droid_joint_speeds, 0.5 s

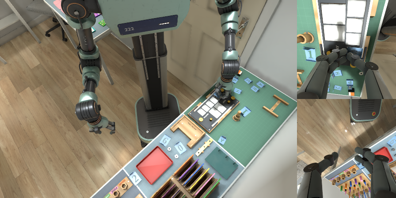R joints -5 11 114 12 -109 -85, 381 -280 202, 0 0 -100, 0 100 0, 41, tips 0 -30 145, 12 28 147, -12 28 147. L joints -41 33 110 23 -64 48, 206 378 72, 6 4 -100, -82 -57 -7, 0, tips 0 9 146, 12 -7 147, -12 -7 147. Torso joints 910. Base. Camera 738 -23 1069, -50 -2 -87, 12 99 -10

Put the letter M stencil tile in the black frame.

[0.00, 0.00, 0.00, 0.01, 0.00, 0.00, 0.67, 0.000, 0.000, 0.000, 0.000, 0.000, 0.000, 0.000, 0.000, 0.000, 0.13, 0.18, -0.28, 0.64, 0.05, -0.26, 1.00, 0.000, 0.000, 0.000, 0.000, 0.000, 0.000, 0.000, 0.000, 0.000, 0.000, 0.000, 0.000, 0.000]
